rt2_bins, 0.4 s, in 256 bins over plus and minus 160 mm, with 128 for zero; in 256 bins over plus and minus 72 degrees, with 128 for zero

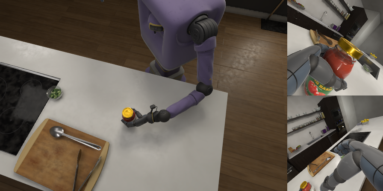R 374 -59 481, 30 83 -47, 94 -34 0, 83, tips 17 -11 104, 26 92 107, 7 92 107. L 545 374 92, 46 -85 -26, -88 -48 1, 67, tips 16 -3 107, 26 -85 107, 7 -85 107. Camera 581 651 982, -18 -36 -92, -88 47 -1

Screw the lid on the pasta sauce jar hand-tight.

0 141 138 89 105 134 135 0 128 128 128 128 128 128 128 128 128 115 73 151 128 128 104 95 128 128 128 128 128 128 128 128 128
